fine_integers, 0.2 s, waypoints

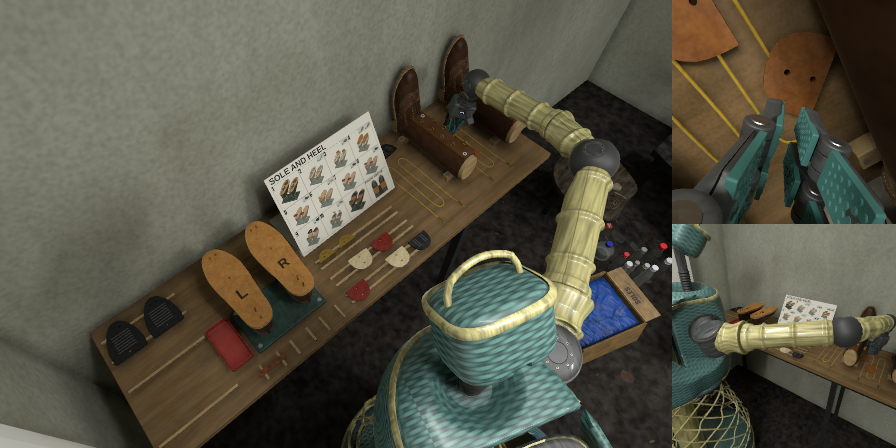R 932 -508 65, 14 15 -98, 44 88 20, 12. Base. Camera -57 279 1299, 51 -17 -84, -35 -94 -3
93242,-50765,6477,7026,29433,2786,1233,0,0,0

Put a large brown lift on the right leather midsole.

92555,-49225,5198,7045,29657,3865,1233,0,0,0
